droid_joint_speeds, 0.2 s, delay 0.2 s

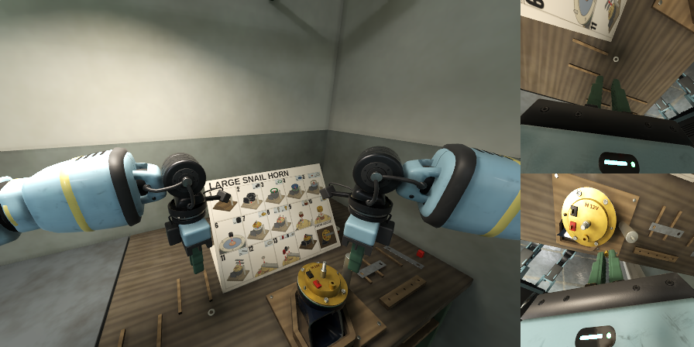R joints 136 40 -93 98 -77 95 6, 520 -199 157, 1 0 -100, 79 -62 0, 7. L joints 135 30 -95 92 -77 92 5, 535 140 141, 0 0 -100, -83 -56 0, 16. Torso joints 373. Base. Camera 219 0 466, 94 0 -34, 0 -100 0

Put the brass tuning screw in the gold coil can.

[-0.04, -0.04, -0.02, 0.03, -0.04, -0.05, 0.06, 0.96, 0.01, 0.00, 0.01, -0.01, 0.01, 0.01, 0.00, 0.85, -0.005, 0.000, 0.000, 0.00]
